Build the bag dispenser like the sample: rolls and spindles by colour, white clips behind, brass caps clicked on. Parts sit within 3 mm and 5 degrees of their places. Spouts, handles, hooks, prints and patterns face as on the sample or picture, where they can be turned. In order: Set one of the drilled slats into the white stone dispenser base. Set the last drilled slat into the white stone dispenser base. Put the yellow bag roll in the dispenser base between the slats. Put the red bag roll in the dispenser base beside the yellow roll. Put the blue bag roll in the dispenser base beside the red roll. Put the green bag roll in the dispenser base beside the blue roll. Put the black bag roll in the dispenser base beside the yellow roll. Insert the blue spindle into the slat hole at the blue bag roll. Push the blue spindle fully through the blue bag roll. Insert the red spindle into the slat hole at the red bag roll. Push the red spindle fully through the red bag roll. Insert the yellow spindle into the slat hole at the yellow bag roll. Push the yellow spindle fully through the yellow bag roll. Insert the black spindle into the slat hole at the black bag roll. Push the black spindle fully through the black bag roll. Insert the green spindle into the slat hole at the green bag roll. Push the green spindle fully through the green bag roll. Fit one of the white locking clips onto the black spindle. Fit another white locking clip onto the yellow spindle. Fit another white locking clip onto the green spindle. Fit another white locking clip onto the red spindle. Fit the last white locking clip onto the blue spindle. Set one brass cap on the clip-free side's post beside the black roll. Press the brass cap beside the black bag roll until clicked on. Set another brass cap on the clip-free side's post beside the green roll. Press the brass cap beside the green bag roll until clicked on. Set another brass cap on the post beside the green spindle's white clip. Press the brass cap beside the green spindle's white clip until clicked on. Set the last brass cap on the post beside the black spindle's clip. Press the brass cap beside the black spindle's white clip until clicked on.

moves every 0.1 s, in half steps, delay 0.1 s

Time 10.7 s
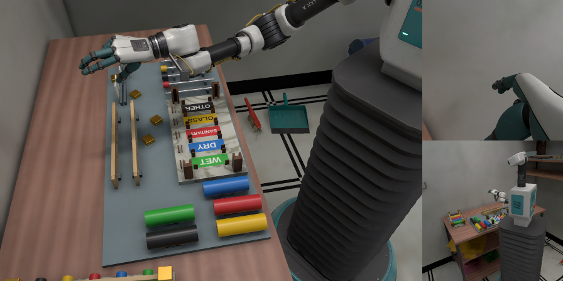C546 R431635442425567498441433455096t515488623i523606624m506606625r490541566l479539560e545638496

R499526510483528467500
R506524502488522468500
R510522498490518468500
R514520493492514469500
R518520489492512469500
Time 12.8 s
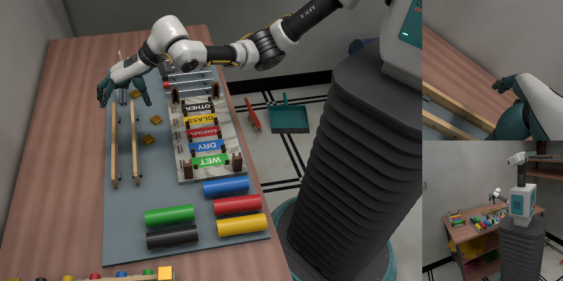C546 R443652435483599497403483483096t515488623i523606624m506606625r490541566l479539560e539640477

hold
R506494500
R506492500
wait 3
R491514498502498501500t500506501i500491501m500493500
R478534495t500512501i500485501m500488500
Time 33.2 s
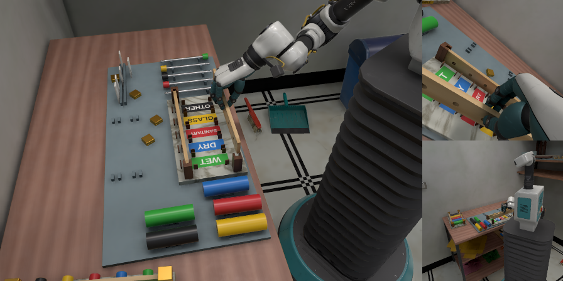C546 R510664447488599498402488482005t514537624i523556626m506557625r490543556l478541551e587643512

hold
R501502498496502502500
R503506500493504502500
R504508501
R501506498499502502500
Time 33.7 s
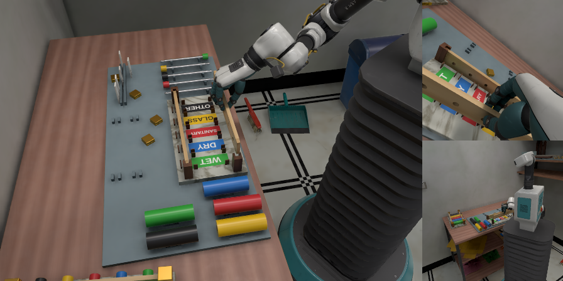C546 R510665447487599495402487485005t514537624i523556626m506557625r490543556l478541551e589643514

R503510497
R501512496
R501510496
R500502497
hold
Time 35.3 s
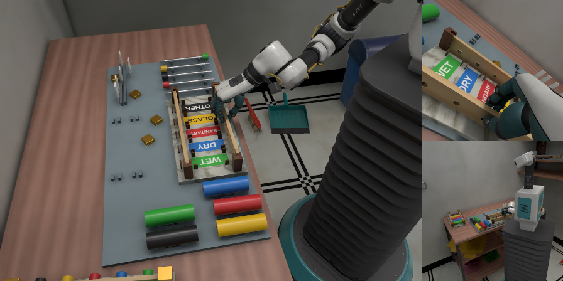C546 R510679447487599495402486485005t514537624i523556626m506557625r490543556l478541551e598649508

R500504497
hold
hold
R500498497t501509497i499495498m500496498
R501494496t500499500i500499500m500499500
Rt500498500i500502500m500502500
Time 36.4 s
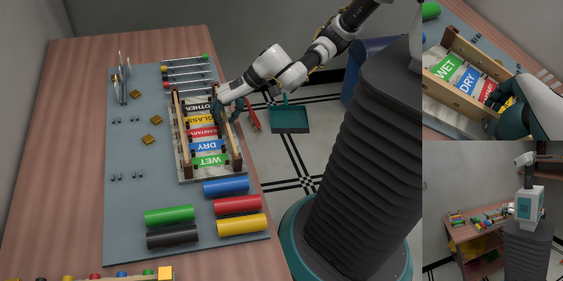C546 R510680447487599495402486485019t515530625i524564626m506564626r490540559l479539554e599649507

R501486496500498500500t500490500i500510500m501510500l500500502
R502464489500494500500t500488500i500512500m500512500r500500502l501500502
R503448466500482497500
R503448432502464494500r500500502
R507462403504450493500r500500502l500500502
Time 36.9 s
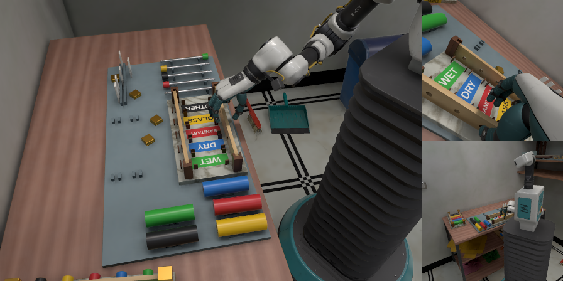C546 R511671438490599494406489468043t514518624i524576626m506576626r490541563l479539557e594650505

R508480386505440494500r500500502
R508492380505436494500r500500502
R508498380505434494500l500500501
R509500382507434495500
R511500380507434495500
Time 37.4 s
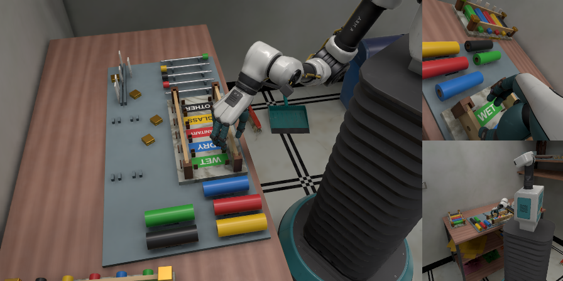C546 R513670409499600496437496423043t514518624i524576626m506576626r490541566l478539560e587657474

R509500379508434497500
R511500380507434498500
R511500380508434499500
R511500380508434499500
R513502387507438501500
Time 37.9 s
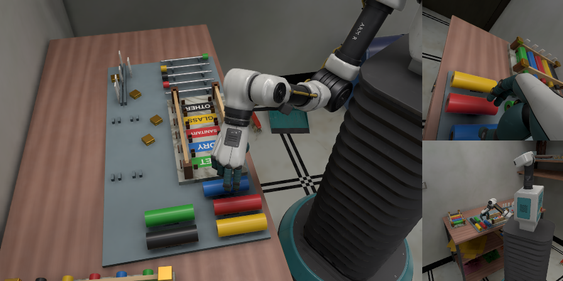C546 R515671379501600504489504401043t514518624i524576626m506576626r490541566l478539560e579650441

R512512397506444502500
R511522423504456501500
R508532454502474501500
R503528481502488501500
R502514494
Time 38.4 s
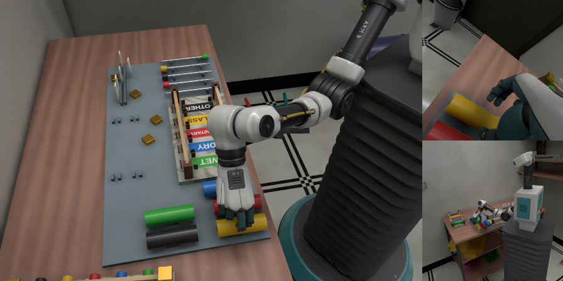C546 R516677365499600507516507402043t514518624i524576626m506576626r490541566l478539560e575641427

R501500498499500502500
hold
hold
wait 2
R503496503
R505496504
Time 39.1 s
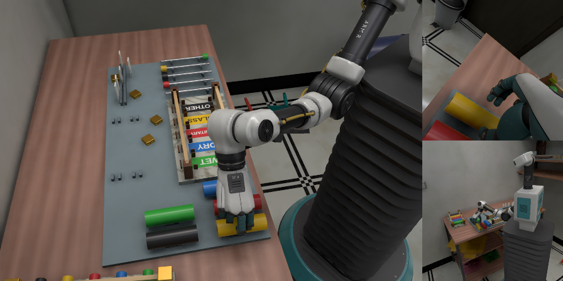C546 R516677365499600506516507401043t514518624i524576626m506576626r490541566l478539560e575641427

hold
hold
hold
R506508500
R508522499
R511540499
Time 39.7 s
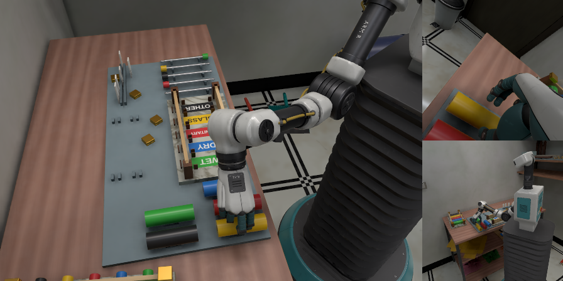C546 R517679365499600506516507401043t514518624i524576626m506576626r490541566l478539560e576641428

R508544499
R506534500
R503518500t501505500i500493500m500494500
R502508501
R502504501t500505500i500493500m500494500
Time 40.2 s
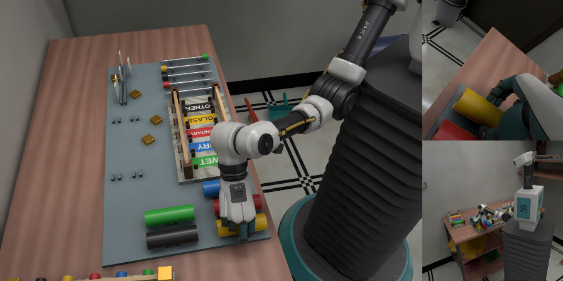C546 R518687365499600506516506401037t515520625i524572626m506572626r490541566l478539560e577643428

Rt500503499i500497499m500498499
Rt501509498i499495498m500496498r500500499l501501499
R502500501t501514497i499493498m500494498r500500497l501500497
Rt501515497i499492498m500493498l501500497
Rr500500497l501500497
Rr500500497l501500497
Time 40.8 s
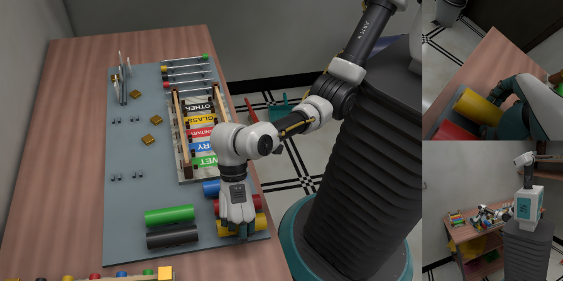C546 R517687365499600506516506401035t515521624i524571625m506572625r490540563l479539557e577643428

hold
R502486501r500500497l500500498
R503464503
R498438511r499501497l500501498
R494416529
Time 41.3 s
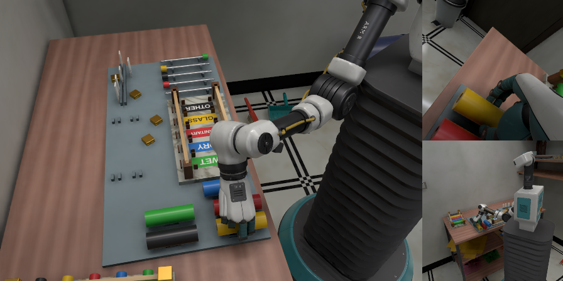C546 R517684365499600507516507401035t515521624i524571625m506571625r491540559l479539554e576642428

R486414556
R479428580r500501499l500501499
R475450597
R471468604
R471482607r500501499l500501499
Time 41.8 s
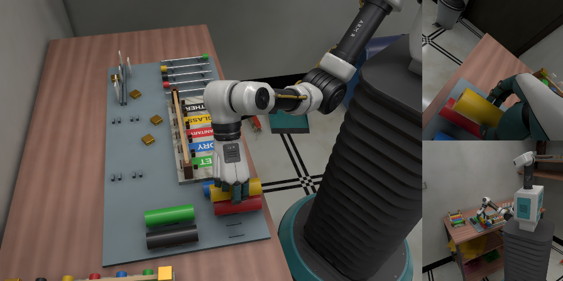C546 R512667383498600506516506401035t515521624i524571625m506571625r490542557l479541552e569645443

R471492607
R471496607
R471496607
R471498607
R470498609500498500500
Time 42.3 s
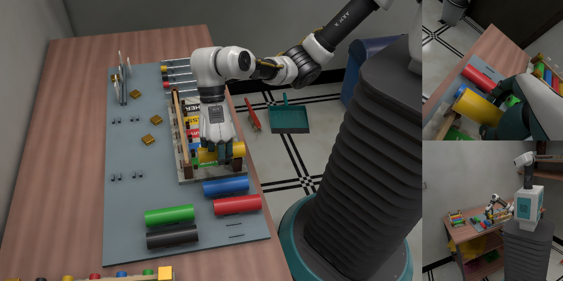C546 R505666410499600506516507401035t515521624i524571625m506571625r490542556l478542551e560643474

R471498607500496500500
R470496609
R470496609
R470496609
R472498603
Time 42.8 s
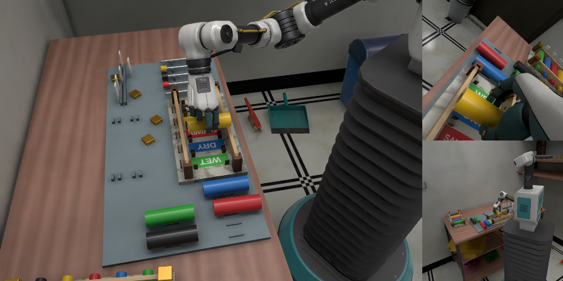C546 R496666441499600506518507402035t515521624i524571625m506571625r490542556l478542551e555628504

R475498594
R479502577
R486508554
R494510529503500500500
hold
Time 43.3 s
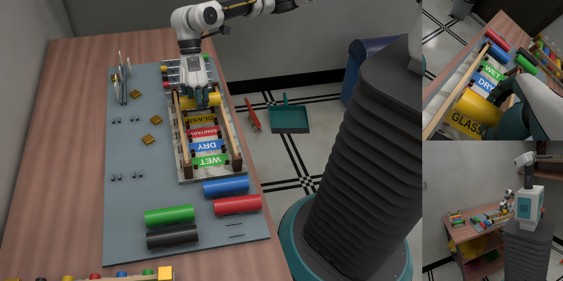C546 R491668457499600506518506402034t515522624i524571625m506571625r490542556l478542551e554616515

hold
hold
hold
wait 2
R503496497
hold
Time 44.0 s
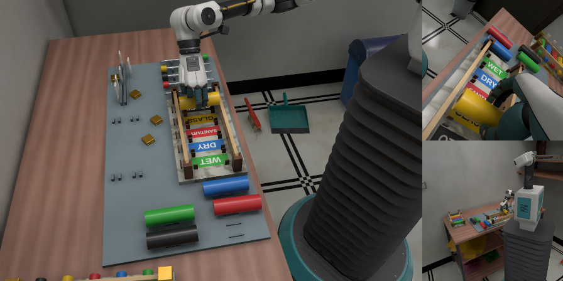C546 R491669458499600507518508402034t515522624i524570625m506571625r490542556l478542551e554617515

hold
hold
R504504498500502500500
R506514500498504499500
R506530500
R504542498
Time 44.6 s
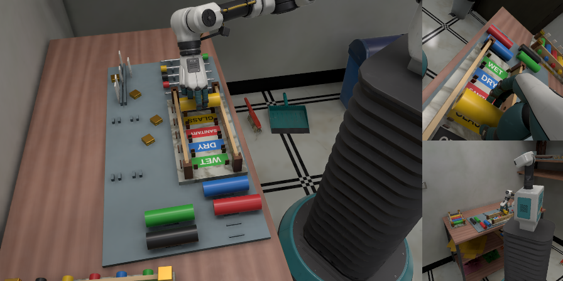C546 R491672458500600507516507401034t515522624i524570625m506571625r490542556l478542551e555618515

R503550497
R501548498
R501536498
R503522500
hold
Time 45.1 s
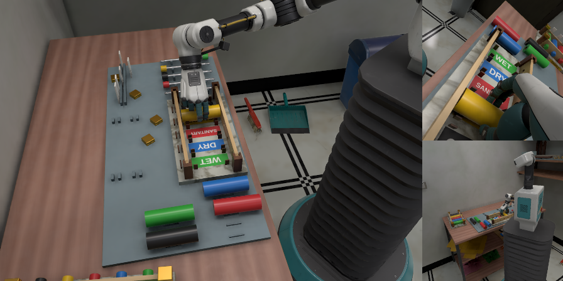C546 R491683458500600507516507402034t515521624i524570625m506571625r490542556l478542551e557626510

hold
R503498500t501511498i500495499m500496499
R501494498t501504500i500498500m500498500
Rt500499500i500501500m500501500
Rt500497500i500503500m500503500
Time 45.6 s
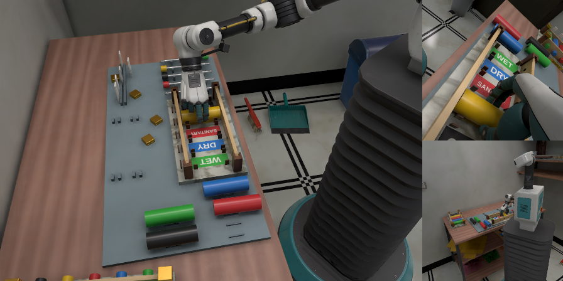C546 R491683458500600507516507402036t515520624i524571625m506571625r490542556l478542551e557625510

Rt500497500i500503500m500503500
hold
Rt500499500i500502500m500502500r500499502l500499501
R504484498i500502500m500502500r500497503l501497503
R503462497i500502500r500499506l500499504
R508448481r500499504l500499503
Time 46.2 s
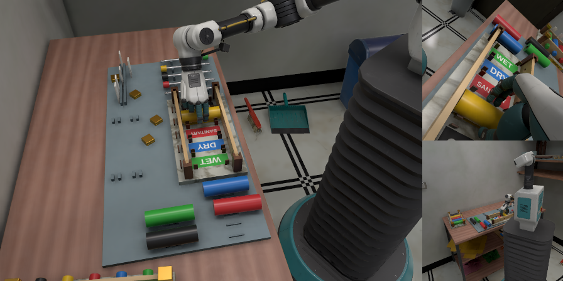C546 R492681458500600507516507402043t515518624i524575625m506575625r490540559l478540553e557624511

R515452455r500500503l500501504
R525468424r500500502l501499504
R531486400497502500500r500500502l501499504
R535500388r500500502
R537506384497502500500r500500502
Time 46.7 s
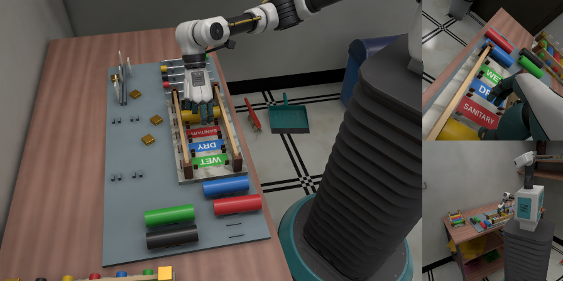C546 R497674439499600506515506401044t515517624i524576625m506576625r490540564l479539559e558632501

R537504387497500500500r500500502
R537504387496500499500
R537504387
R537504387497502500500
R537504387496502502500
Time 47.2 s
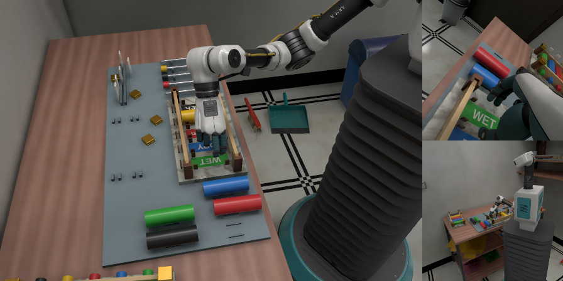C546 R505675413500600503515503401044t515517624i524576625m506576625r490540566l479539560e564646472

R535504388
R534504392
R534502400
R529502414499500502500
R522500437497500500500
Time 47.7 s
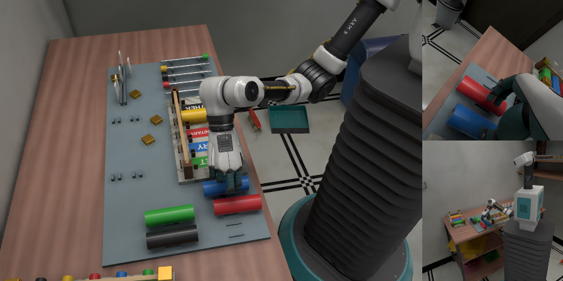C546 R513677384500600502514502401044t515517624i524576625m506576625r490540566l479539560e572648446

R515500461
hold
hold
hold
hold
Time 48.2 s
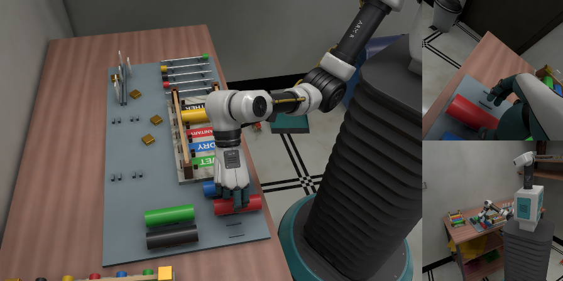C546 R515678379500600501514501401044t515517624i524576625m506576625r490540566l479539560e574648442

R506510500
R507524501
R507538501
R506542500
R504534501
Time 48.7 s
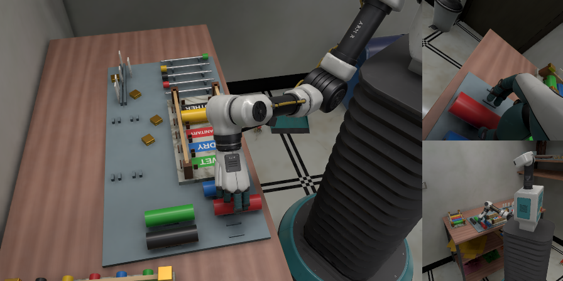C546 R515683379500600501514501401044t515517624i524576625m506576625r490540566l479539560e576649442

R503518500t500505500i500495500m500495500
R503506500
R503502500t500505500i500495500m500495500
R503500500t500501500i500499500m500499500
R503500500t501507499i499498500m500497499r500500499l500500499
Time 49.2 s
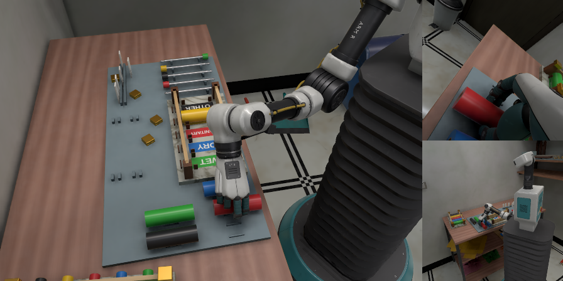C546 R516688379500600500514500401037t515520625i524572626m506572626r490540566l479539560e576649443

Rt501512498i499495499m500495498r500500497l500500497
Rt501515497i499493499m500493498l501500497
Rr500500497
Rt501515497i500492498m500492498r500500497l501501497
hold
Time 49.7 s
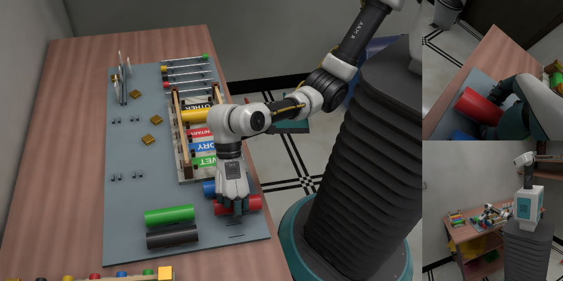C546 R516688379500600501514501401035t515522624i524571626m507572625r490540562l479539556e576649443

R502484501r500500497l500500498
R503460503r500500497l500500498
R497432516
R490412536
R479414564r499501498l500501499
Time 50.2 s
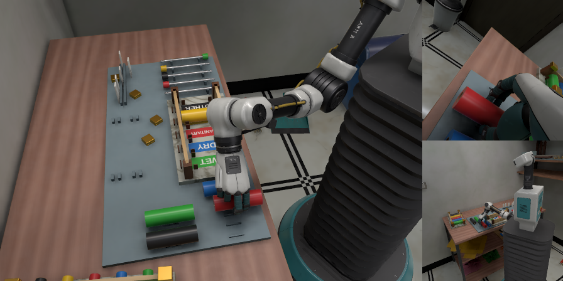C546 R515677383500600501514501401035t515521624i524571625m507571625r491540558l479540553e574649445

R471432586503500500500
R467454603504498501500
R464472609r500502499l500501499
R465486612503498500500
R465494612504498498500
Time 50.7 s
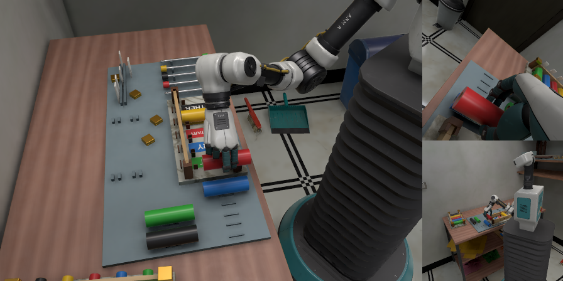C546 R507667405499600502515502401035t515521624i524571625m507571625r490542556l478541551e562645470

R463498613
R463498611504498501500
R464498609
R468498602504498501500
R472502584
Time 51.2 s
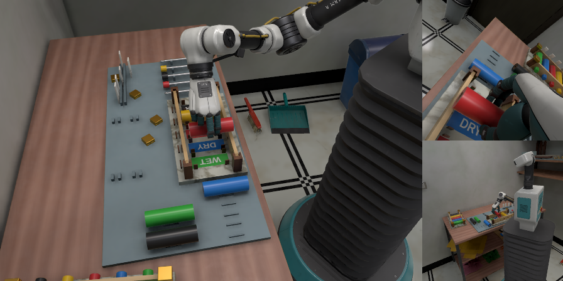C546 R497667436499600506517506402035t515521624i524571625m507571625r490542556l478541551e555632499

R482510558
R490512533
hold
hold
hold
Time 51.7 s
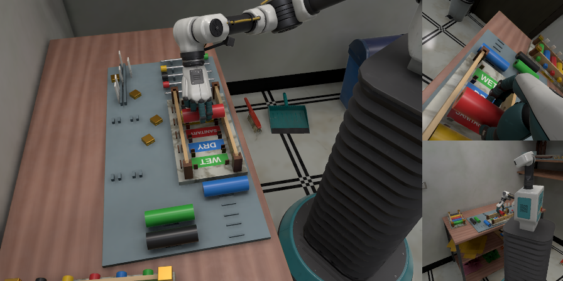C546 R494669444499600506517506402035t515521624i524571625m507571625r490542556l478541551e555627505

R501504498
R501514498
R503530500
R504542498
R503548500
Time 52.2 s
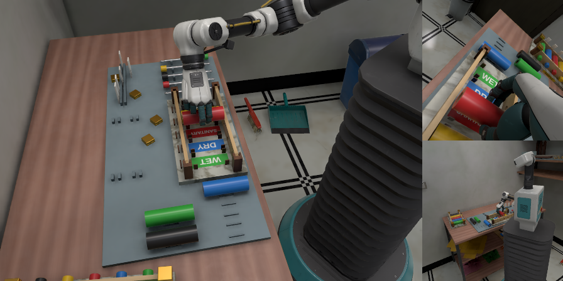C546 R494674444499600506517506402035t515521624i524571625m507571625r490542556l478541551e556630503

R501548498t502515497r500501500
R501536498
R501522498
R501508498
R503500500
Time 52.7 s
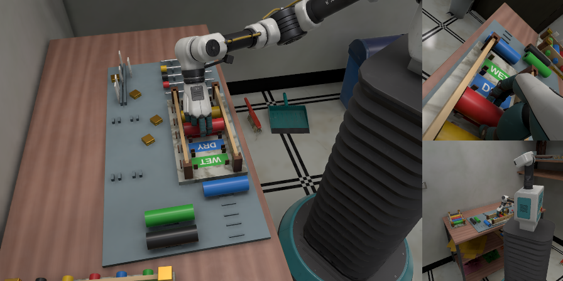C546 R494684444499600506517506402035t516521624i524571625m507571625r490543556l478542551e558634499

hold
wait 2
R501496498t501508499i499497500m499496499
R503494500t499500500i500499500m500499500
Rt500498500i500502500m500502500
Rt500496500i500504500m500504500
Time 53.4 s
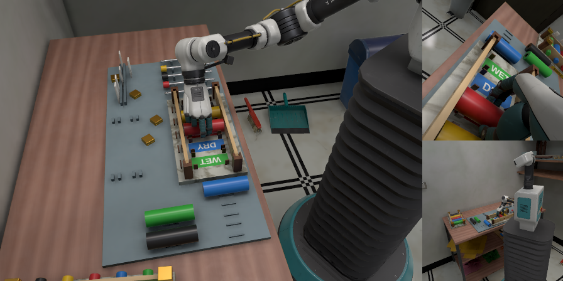C546 R494683444499600506517507402038t515519625i524572625m507572626r490543556l478542551e558634500

Rt500498500
Rm500503500r500500501l500500501
R501496498r500498503
R503484497r500497504l501498505
R503462497r500497504l500499503
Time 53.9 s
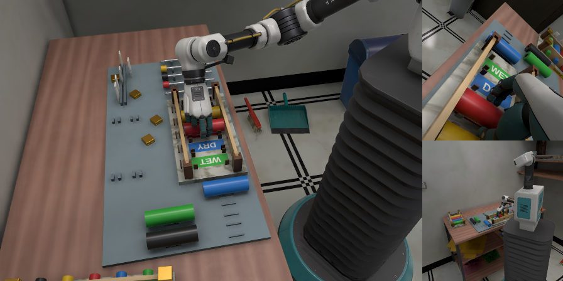C546 R494683444499600506517506402044t515517625i524575625m507576626r490542558l478541552e558634500

R506446487i500501500r500499506l501497504
R512438468497500500500l501498503
R521450439493500499500
R526472414491500498500r500500502
R532494398490498497500l500501501
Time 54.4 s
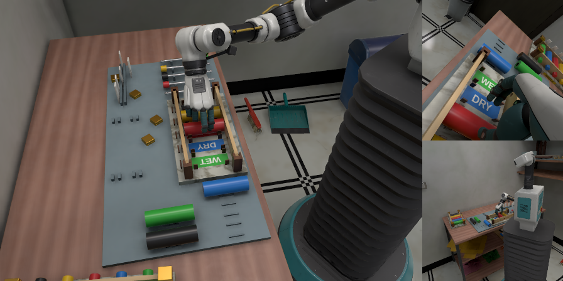C546 R496672436499600503517504402044t515517625i524576625m507576626r490540565l479538558e557634496

R532508393489500498500
R532514393489500498500
R532516395489500498500l500500501
R534514400489500498500l500500501
R531512408490500499500
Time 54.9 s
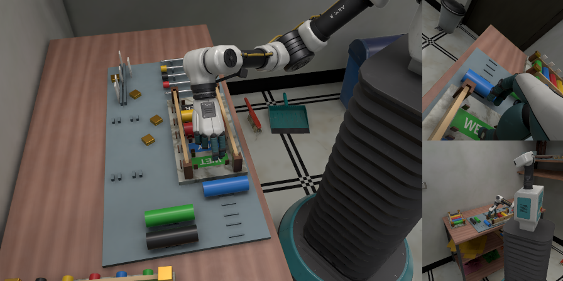C546 R504675409501600494517494402044t515517625i524576625m507576626r490540566l479539559e563645473

R525510424493500499500
R518506442493500499500
R512504465
R506500487
hold
